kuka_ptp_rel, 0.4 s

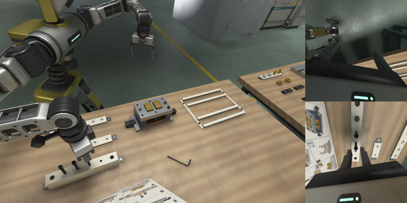R joints 104 99 -99 122 -89 95 -22, 298 -423 123, 1 0 -100, -71 70 0, 25. L joints 104 54 -96 118 100 -91 -28, 381 200 158, 0 0 -100, 100 -3 0, 106. Torso joints 408. Base. Camera 509 -646 627, -3 71 -70, 99 12 8

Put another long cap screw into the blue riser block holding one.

R: PTP_REL {A1 -0.80, A2 0.36, A3 -0.58, A4 0.08, A5 -0.68, A6 -1.19, A7 -0.31}
